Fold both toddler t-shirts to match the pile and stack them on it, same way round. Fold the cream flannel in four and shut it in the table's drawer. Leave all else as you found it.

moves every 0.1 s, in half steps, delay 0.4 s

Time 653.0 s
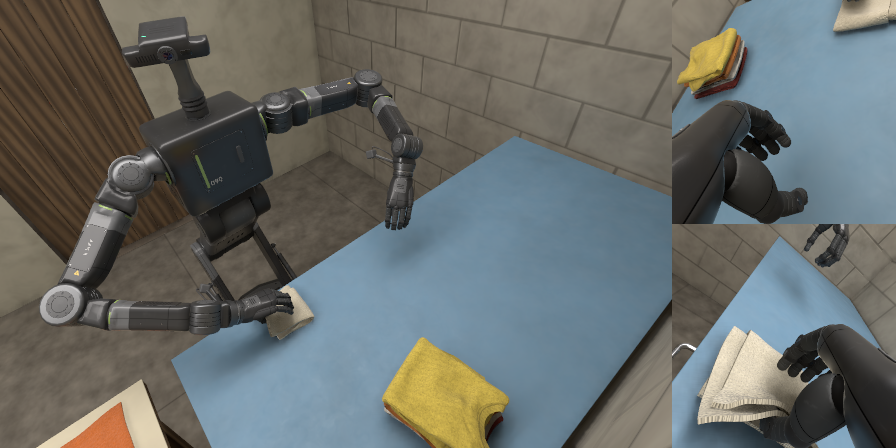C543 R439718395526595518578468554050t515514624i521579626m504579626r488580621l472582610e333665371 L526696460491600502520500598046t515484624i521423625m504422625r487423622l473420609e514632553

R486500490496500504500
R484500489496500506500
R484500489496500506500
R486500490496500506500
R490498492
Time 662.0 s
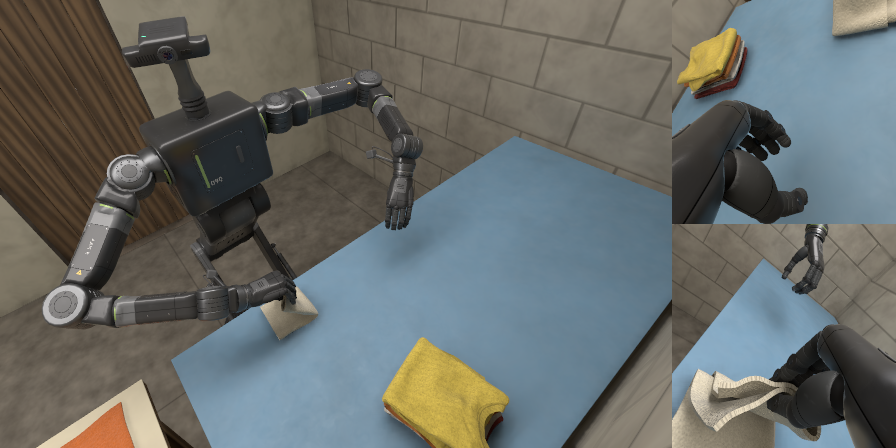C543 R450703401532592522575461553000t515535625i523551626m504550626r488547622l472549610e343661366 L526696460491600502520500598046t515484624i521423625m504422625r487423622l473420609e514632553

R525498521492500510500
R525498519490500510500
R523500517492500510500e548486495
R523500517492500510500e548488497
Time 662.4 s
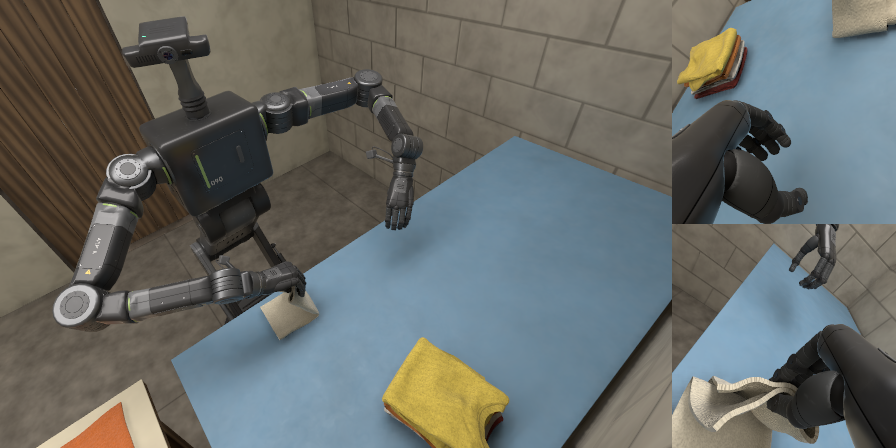C543 R456702405523596517578471555000t515535625i523551626m504550626r488547622l472549610e353659364 L526696460491600502520500598046t515484624i521423625m504422625r487423622l473420609e514632553

R520500515492500508500
R518500515494500508500
R516500513494500506500
R512502512494500506500
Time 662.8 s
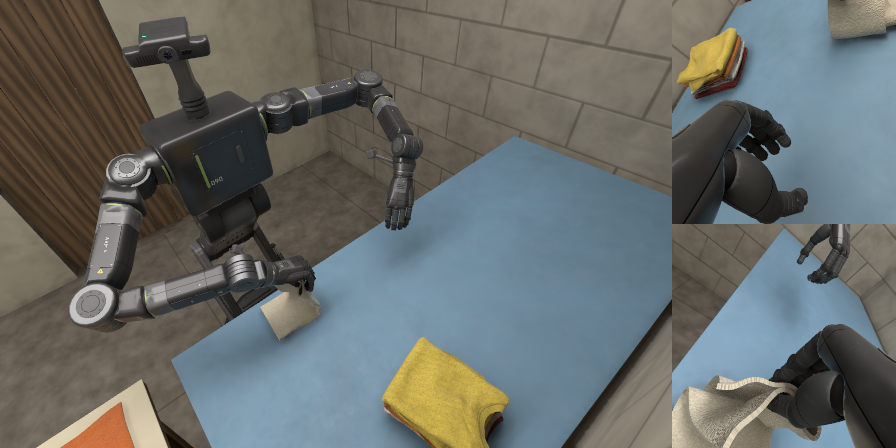C543 R460702409516598511580480557000t515535625i523550626m504549626r488547622l472549610e362657363 L526696460491600502520500598046t515484624i521423625m504422625r487423622l473420609e514632553

R510502510496500506500i497488495
R506500504
hold
R498498500
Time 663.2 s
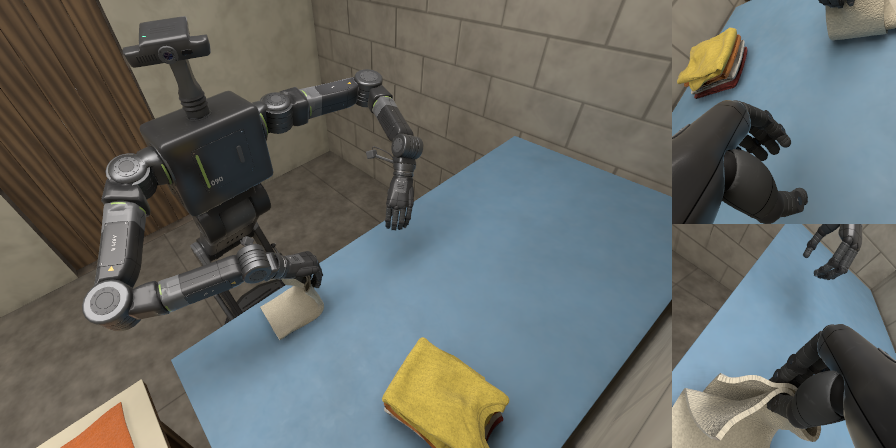C543 R464703412511599507581487557000t515535625i523550626m504549626r488547622l472549610e369657363 L526696460491600502520500598046t515484624i521423625m504422625r487423622l473420609e514632553

hold
hold
hold
hold
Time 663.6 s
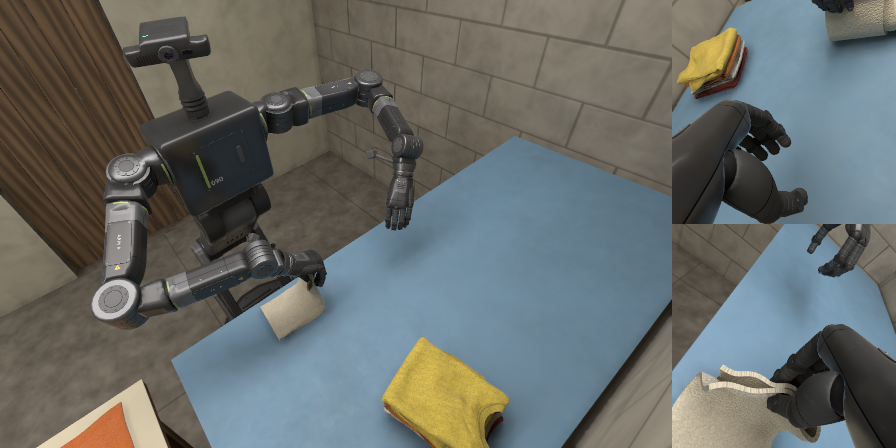C543 R465703413508599506581490557000t515535625i523550626m504549626r488547622l472549610e371657364 L526696460491600502520500598046t515484624i521423625m504422625r487423622l473420609e514632553

hold
hold
hold
R492498496502500496500
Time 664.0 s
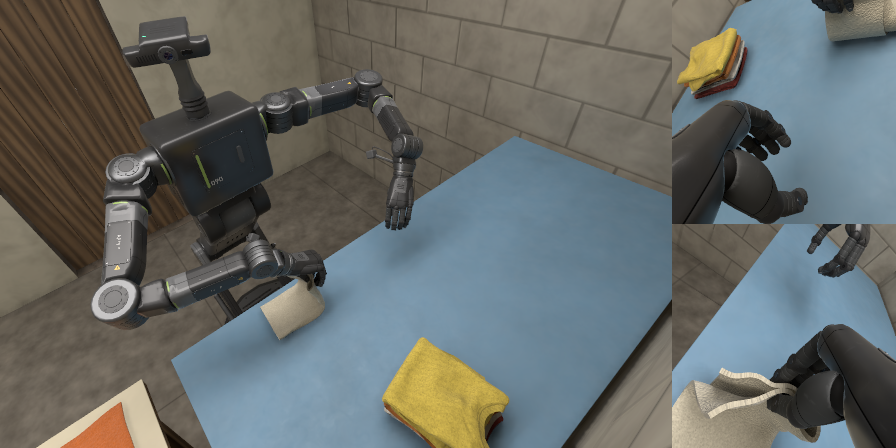C543 R465703413508599506581490557000t515535625i523550626m504549626r488547622l472549610e371657364 L526696460491600502520500598046t515484624i521423625m504422625r487423622l473420609e514632553

R486498490504500494500
R480500487506500492500
R478500485506500490500
R475502483508500488500
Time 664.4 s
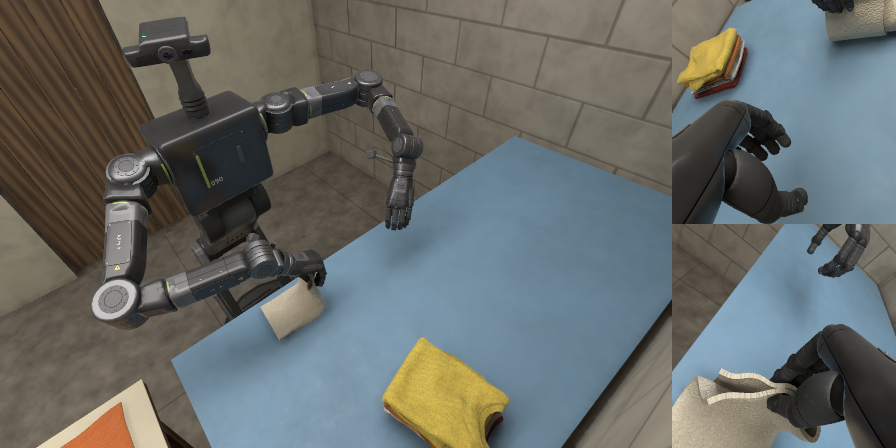C543 R465703413509599506581489557000t515535625i523550626m504549626r488547622l472549610e371657364 L526696460491600502520500598046t515484624i521423625m504422625r487423622l473420609e514632553

R473502483510500488500
R471504481512500486500
R469506479512500486500
R469508477510500486500
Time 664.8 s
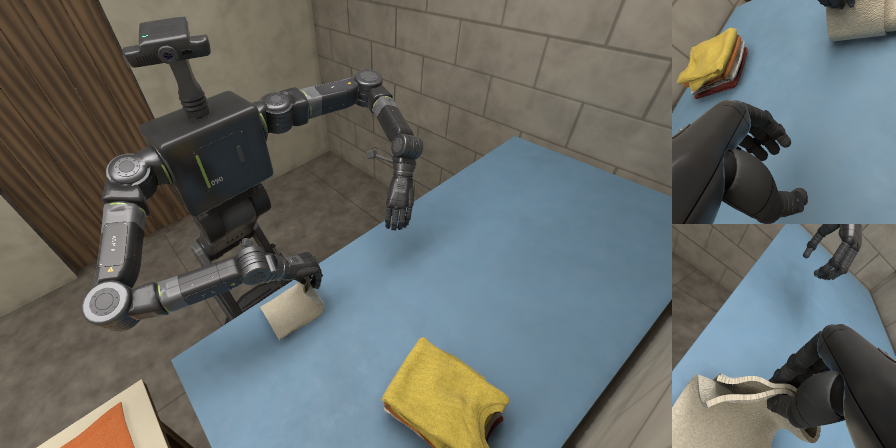C543 R462704410515598510580482557000t515535625i523550626m504549626r488547622l472549610e363658363 L526696460491600502520500598046t515484624i521423625m504422625r487423622l473420609e514632553

R469508477510500486500
R469510477511500484500
R469514477511500484500
R467518479512500486500
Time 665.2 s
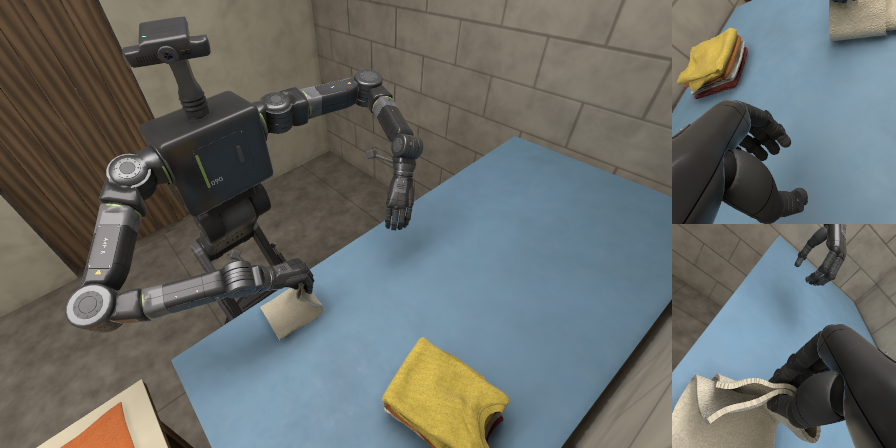C543 R457705407524596517578471555000t515535625i523551626m504549626r488547622l472549610e352661364 L526696460491600502520500598046t515484624i521423625m504422625r487423622l473420609e514632553

R469520479510500486500
R471522479510500486500
R473524481510500488500
R475524483510500488500
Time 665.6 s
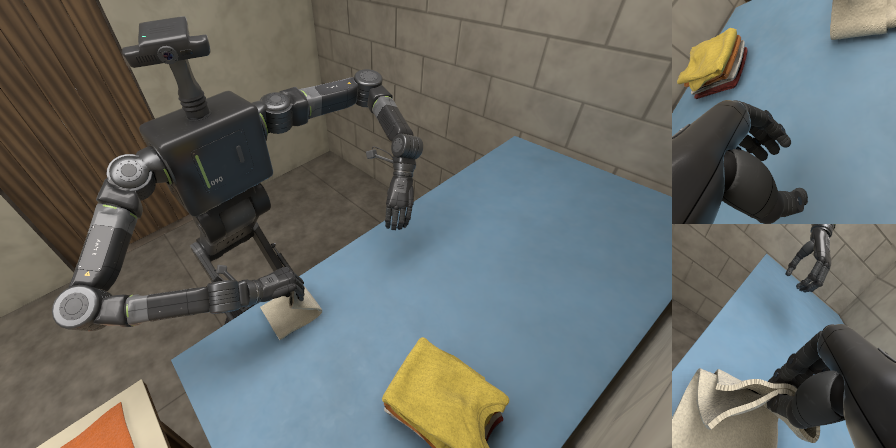C543 R452707403534591523574459553000t515535625i523551626m504550626r488547622l472549610e342664368 L526696460491600502520500598046t515484624i521423625m504422625r487423622l473420609e514632553

R478522485508500488500
R480524487508500490500e483520521
R482522489508500492500e489516516
R486522488506500492500
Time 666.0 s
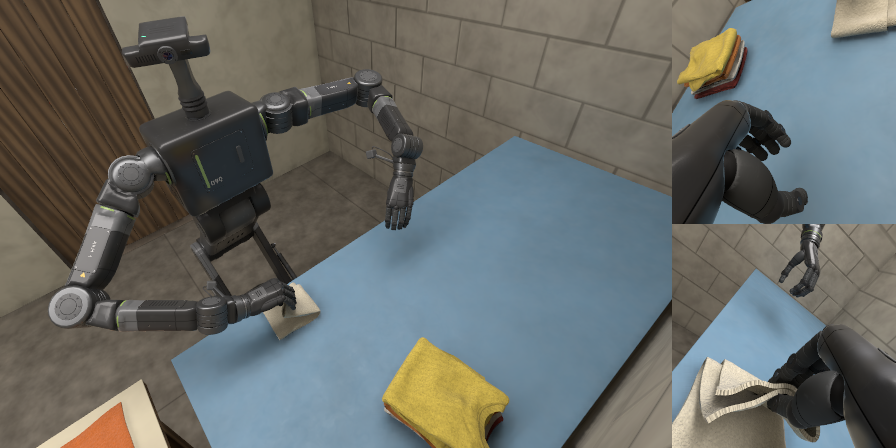C543 R447711399542586529570449549000t515536625i523551626m504550626r488547622l472549610e335670373 L526696460491600502520500598046t515484624i521423625m504422625r487423622l473420609e514632553

R488520490506500492500
R488518492504500494500
R490514494504500496500
R494508496
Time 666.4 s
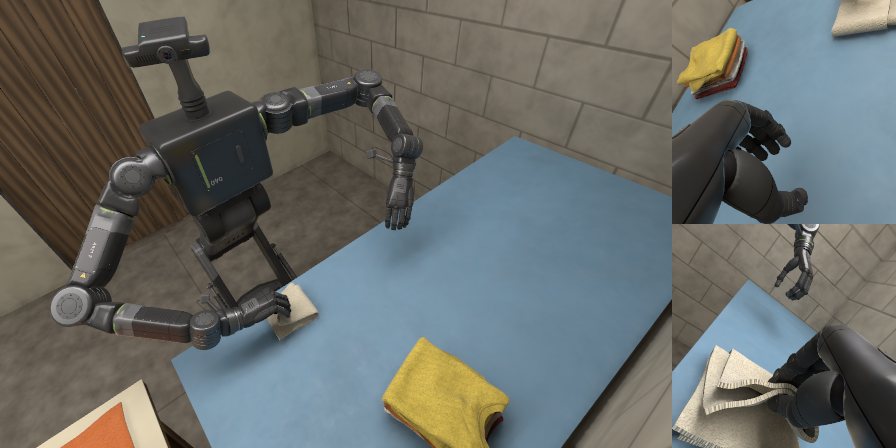C543 R443716397548581534566441546000t515536625i523551626m504550626r488547622l472549610e331674377 L526696460491600502520500598046t515484624i521423625m504422625r487423622l473420609e514632553

R498504500
hold
hold
hold
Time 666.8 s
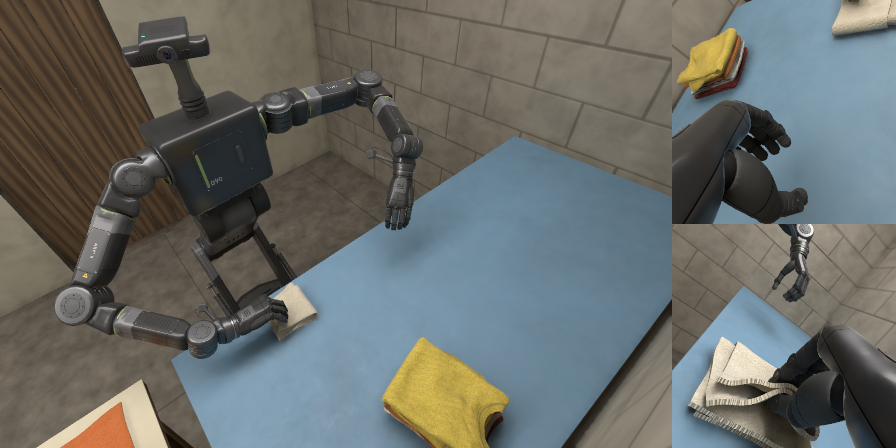C543 R441719395551578536564437545000t515536625i523551626m504550626r488547622l472549610e330676380 L526696460491600502520500598046t515484624i521423625m504422625r487423622l473420609e514632553

R500498500500500498500t501517494i497490496m501496497r499502500l500502500
Rt501505497i498502499m500507499r499511501l499509501
Rt500491499i499515501m500514500r499524502l499520501
Rt500485500i499519500m500517500r500525501l500521500
Rt501483500i499519498m500514499r501515499l501512499
Rt500491500i500509498m500510499r501504498l502507499
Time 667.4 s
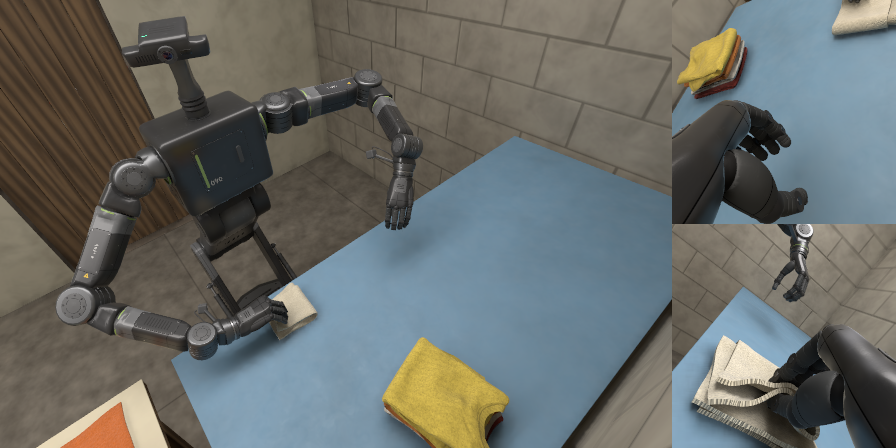C543 R441719396552578536563437545000t515536625i522552626m504551626r487548622l472550609e331677380 L526696460491600502520500598046t515484624i521423625m504422625r487423622l473420609e514632553

Rt500498500i500503500m500505500l501504499
hold
hold
Ri500499500
